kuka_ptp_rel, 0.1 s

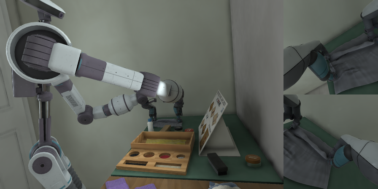R joints 75 0 -87 42 78 -38 -13, 837 187 26, 1 -1 -100, 62 78 0, 0, tips 20 47 153, 26 65 155, 9 56 79. L joints 26 27 -22 99 -3 -89 70, 678 317 28, 4 -4 -100, -65 -76 0, 46, tips 21 -13 153, 21 -103 155, 9 -54 92. Torso joints 561. Base. Camera 72 -1059 475, 36 92 -15, 92 -38 -13

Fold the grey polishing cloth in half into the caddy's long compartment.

L: PTP_REL {A1 -0.01, A2 0.02, A3 0.03, A4 0.16, A5 0.02, A6 -0.16, A7 -0.03}
L: GRIP(46.3)
